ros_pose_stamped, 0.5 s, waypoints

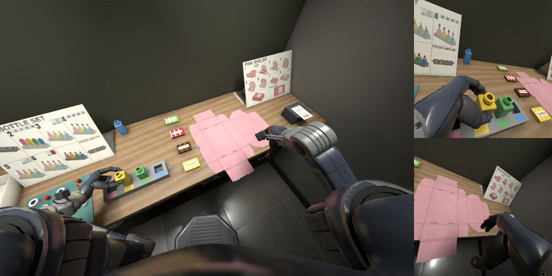R 379 -270 236, -1 0 -100, 98 -21 -1, 68, tips 15 5 125, 24 88 125, 6 89 125, -10 41 66, -21 39 60. L 345 367 108, 30 -76 -58, -93 -37 1, 35, tips 15 -21 124, 24 -71 125, 6 -71 125, -10 -43 56, -22 -42 51. Base. Camera 104 -5 711, 57 -4 -82, -7 -100 0
right_pose: {position: {x: 0.3788, y: -0.2704, z: 0.2359}, orientation: {x: -0.776, y: -0.630, z: 0.004, w: 0.002}}
right_gripper: {position: 0.0681}
right_thumb: {thumb_x: 0.0147, thumb_y: 0.0053, thumb_z: 0.1246}
right_index: {index_x: 0.0237, index_y: 0.0881, index_z: 0.1250}
right_middle: {middle_x: 0.0062, middle_y: 0.0887, middle_z: 0.1251}
right_ring: {ring_x: -0.0104, ring_y: 0.0406, ring_z: 0.0658}
right_little: {little_x: -0.0212, little_y: 0.0387, little_z: 0.0600}
left_pose: {position: {x: 0.3448, y: 0.3666, z: 0.1080}, orientation: {x: 0.735, y: -0.498, z: 0.378, w: 0.262}}
left_gripper: {position: 0.0351}
left_thumb: {thumb_x: 0.0150, thumb_y: -0.0206, thumb_z: 0.1244}
left_index: {index_x: 0.0238, index_y: -0.0705, index_z: 0.1253}
left_middle: {middle_x: 0.0064, middle_y: -0.0708, middle_z: 0.1254}
left_ring: {ring_x: -0.0102, ring_y: -0.0431, ring_z: 0.0560}
left_little: {little_x: -0.0218, little_y: -0.0416, little_z: 0.0510}
base: {forward: 0.0000, left: 0.0000, turn_left: 0.000}

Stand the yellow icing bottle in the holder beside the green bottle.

right_pose: {position: {x: 0.3786, y: -0.2706, z: 0.2359}, orientation: {x: -0.776, y: -0.630, z: 0.004, w: 0.002}}
right_gripper: {position: 0.0679}
right_thumb: {thumb_x: 0.0148, thumb_y: 0.0057, thumb_z: 0.1245}
right_index: {index_x: 0.0238, index_y: 0.0886, index_z: 0.1250}
right_middle: {middle_x: 0.0063, middle_y: 0.0886, middle_z: 0.1251}
right_ring: {ring_x: -0.0104, ring_y: 0.0406, ring_z: 0.0659}
right_little: {little_x: -0.0209, little_y: 0.0387, little_z: 0.0601}
left_pose: {position: {x: 0.3442, y: 0.3665, z: 0.0958}, orientation: {x: 0.735, y: -0.498, z: 0.378, w: 0.262}}
left_gripper: {position: 0.0200}
left_thumb: {thumb_x: 0.0169, thumb_y: -0.0369, thumb_z: 0.1213}
left_index: {index_x: 0.0230, index_y: -0.0630, index_z: 0.1241}
left_middle: {middle_x: 0.0060, middle_y: -0.0622, middle_z: 0.1226}
left_ring: {ring_x: -0.0103, ring_y: -0.0434, ring_z: 0.0558}
left_little: {little_x: -0.0210, little_y: -0.0408, little_z: 0.0519}
base: {forward: -0.0001, left: 0.0002, turn_left: 0.000}
